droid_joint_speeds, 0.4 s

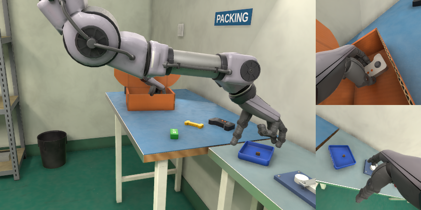R joints 28 -12 56 163 48 -170, 622 -29 104, 0 0 -100, 100 0 0, 96, tips 15 -12 123, 26 105 124, 5 106 125, -11 40 66, -27 37 60. L joints 7 37 50 50 -28 -13, 410 634 21, 0 0 -100, -95 -32 0, 37, tips 15 -19 125, 23 -71 125, 5 -71 125, -12 -43 56, -28 -40 51. Torso joints 626. Base. Camera 303 -623 377, 8 96 -28, 100 -8 4

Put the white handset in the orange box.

[0.00, 0.00, 0.00, 0.00, 0.00, 0.00, 0.00, 0.000, 0.000, 0.000, 0.000, 0.000, 0.000, 0.000, 0.000, 0.000, 0.000, 0.000, 0.000, 0.000, 0.000, 0.000, -0.10, 0.05, 0.19, -0.09, -0.06, 0.19, 0.57, -0.001, 0.017, 0.001, 0.000, -0.013, 0.002, 0.000, -0.013, 0.002, 0.000, 0.000, 0.000, 0.000, 0.000, 0.000, 0.000, 0.000, 0.000, 0.000]
